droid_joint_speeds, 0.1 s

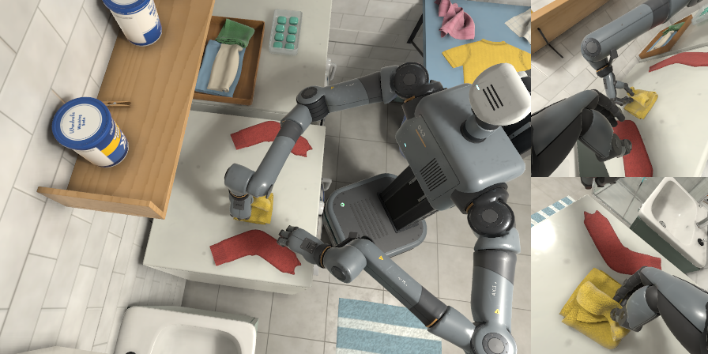R joints 59 31 -45 75 65 -89 -15, 639 -115 905, -22 -37 -90, 46 78 -43, 8, tips 18 36 123, 25 60 125, 6 61 125, -14 60 121. L joints 60 75 -66 128 66 -35 23, 544 68 990, 14 -17 -98, -59 78 -22, 34, tips 17 -22 123, 26 -73 125, 6 -72 124, -15 -72 121. Torso joints 637. Base. Camera 692 213 2095, -11 -31 -94, -94 34 0

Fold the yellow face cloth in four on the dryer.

[0.04, -0.02, 0.03, -0.01, 0.02, -0.02, 0.01, 0.79, -0.003, -0.017, 0.000, 0.001, 0.010, 0.000, 0.000, 0.000, 0.000, 0.000, 0.027, 0.000, 0.00, 0.00, 0.00, 0.00, 0.00, 0.00, 0.00, 0.64, 0.000, 0.000, 0.000, 0.000, 0.000, 0.000, 0.000, 0.000, 0.000, 0.000, 0.000, 0.000, 0.000, 0.000, 0.000, 0.00]
